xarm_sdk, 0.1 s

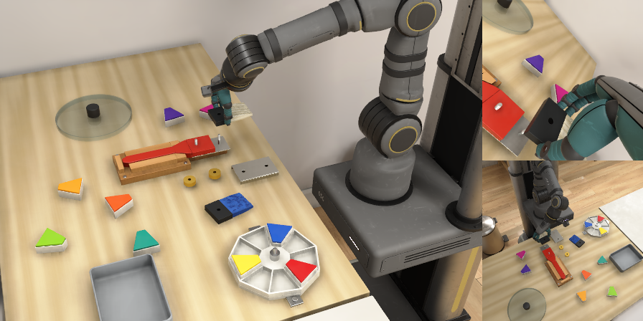R 374 -151 100, 0 0 -100, 0 -100 0, 44, tips 13 9 105, 18 65 105, 3 66 105. Base. Camera 716 878 843, -27 -73 -63, -94 35 0
arm.set_servo_cartesian([374.3, -151.3, 100.0, 179.8, 0.1, 0.2])
arm.set_gripper_position(466)
arm.move_thumb(12.7, 8.8, 104.5)
arm.move_index(18.0, 65.4, 105.2)
arm.move_middle(3.5, 65.8, 104.9)
base.move(0.0, 0.0, 0.0)

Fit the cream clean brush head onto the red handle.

arm.set_servo_cartesian([374.9, -154.0, 84.6, 179.8, 0.0, -1.1])
arm.set_gripper_position(309)
arm.move_thumb(14.6, 31.6, 100.5)
arm.move_index(17.1, 50.8, 102.0)
arm.move_middle(3.7, 57.4, 102.9)
base.move(0.1, -0.2, 0.0)
